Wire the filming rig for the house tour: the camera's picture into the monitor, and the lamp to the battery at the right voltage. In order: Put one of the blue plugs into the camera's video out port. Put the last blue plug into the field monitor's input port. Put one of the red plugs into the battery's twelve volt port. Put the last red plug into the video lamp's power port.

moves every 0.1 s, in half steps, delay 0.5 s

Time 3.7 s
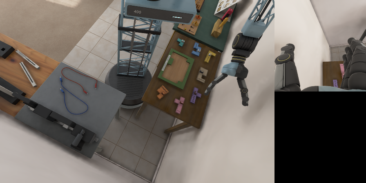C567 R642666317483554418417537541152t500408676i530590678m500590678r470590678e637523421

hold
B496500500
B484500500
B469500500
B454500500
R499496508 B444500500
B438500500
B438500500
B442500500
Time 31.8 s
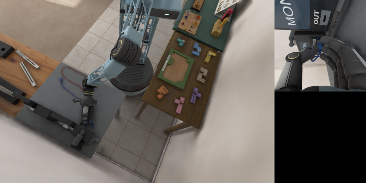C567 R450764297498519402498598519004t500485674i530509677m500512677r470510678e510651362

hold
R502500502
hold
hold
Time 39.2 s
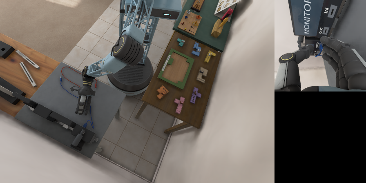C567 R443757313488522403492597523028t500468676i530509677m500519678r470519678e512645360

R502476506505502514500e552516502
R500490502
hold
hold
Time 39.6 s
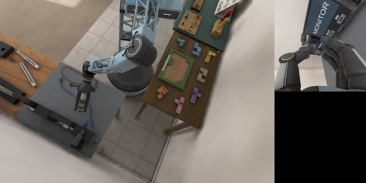C567 R443747316484529406475591533028t500468676i530509677m500519678r470519678e527642358

hold
R500500502t500505500i500515505m500507500r500517505e510508501
R500500504502502498500t500504500i500596495m500508500r500602482e524512502
R499498510508510497500t500503500i500607485r500593486e542508503
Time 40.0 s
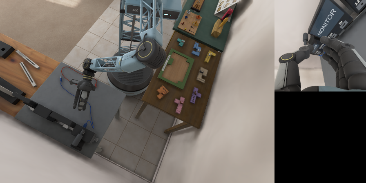C567 R443743317481531407467587536028t500468676i530509677m500519678r470519678e539644358

R497494516514518495500r500567481e546482501
R494494522519524493500i500536480r500519489
R492494526523530490500i500513490r500515488
R488496529525532488500i500510492
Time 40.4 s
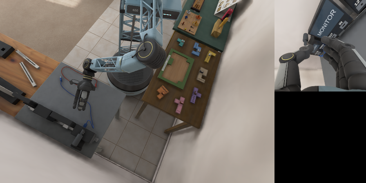C567 R442743317480531407467587536029t500469676i530517680m500521678r470528682e540645358

R488496529525532488500r500509493
R486498531525532490500r500504497
R482500531525530490500
R482502533525530488500
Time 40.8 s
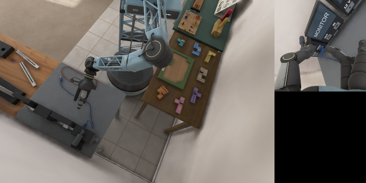C567 R442742320473539412474585546032t500471676i530615665m500526678r470612667e548642358

R477502537527532488500e482420505
R475504536527532488500e472418506
R473506538529530490500e459422507
R471508538529528490500e449430509
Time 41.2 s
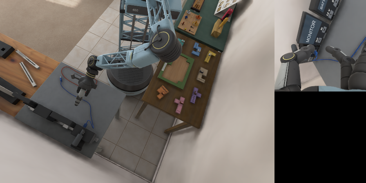C567 R438742327458557429495576564032t500471676i530625657m500527678r470625657e553628358

R469510536531528492500
R467510538532528494500
R467512538532526494500
R465514538532524496500
